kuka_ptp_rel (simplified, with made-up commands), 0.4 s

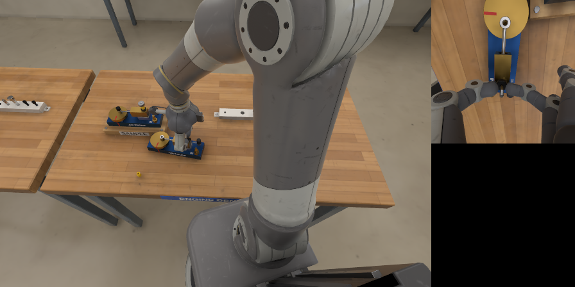R joints 5 11 24 128 -20 49 38, 443 118 80, 0 0 -100, 89 -46 0, 11, tips 0 -20 158, 30 102 173, 0 14 160, -30 102 173. Torso joints 745. Base. Camera 7 137 720, 51 -15 -85, -28 -96 0

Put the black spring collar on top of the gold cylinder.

PTP_REL {A1 2.38, A2 0.68, A3 2.57, A4 -0.03, A5 -1.11, A6 -0.28, A7 0.61}
GRIP(14.9)
SET_thumb({thumb_x 0.0, thumb_y -5.8, thumb_z 1.4})
SET_middle({middle_x 0.0, middle_y 6.5, middle_z 2.2})
